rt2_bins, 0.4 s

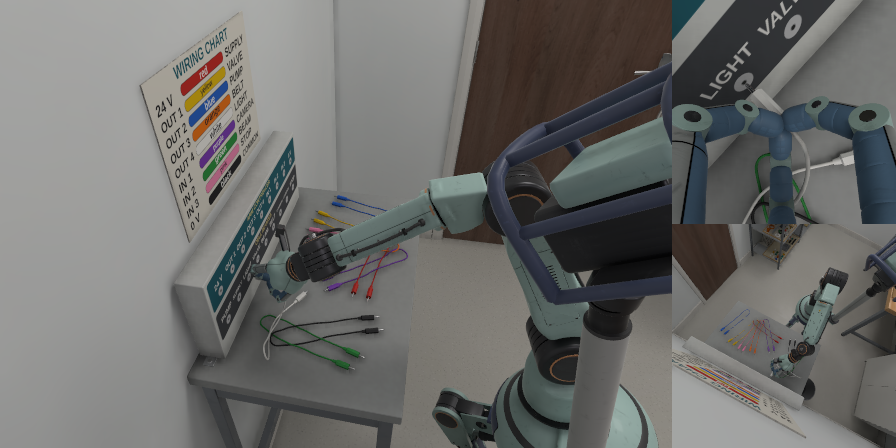R 597 111 75, 68 -17 -72, -70 -46 -55, 2, tips 0 -9 130, 9 2 133, -8 1 133. Base. Camera 131 664 829, 35 -68 -64, -89 -45 -2

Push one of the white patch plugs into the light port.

0 132 130 123 128 128 128 255 128 128 128 128 128 128 128 128 128 128 128 128
